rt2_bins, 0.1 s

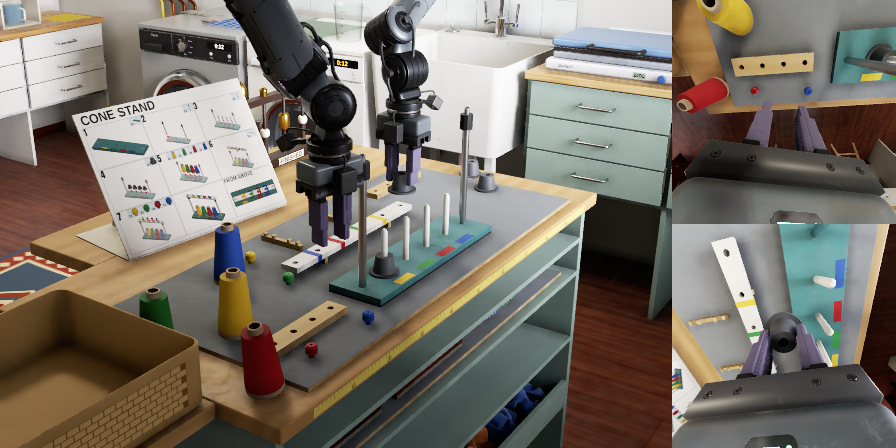R 295 -71 147, 1 0 -100, -100 0 -1, 35. L 182 318 185, 0 0 -100, -25 -97 0, 33. Base. Camera -615 1397 742, 55 -75 -37, -81 -59 -1

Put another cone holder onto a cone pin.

0 118 142 132 127 129 128 170 128 128 128 128 128 128 165 128 128 128
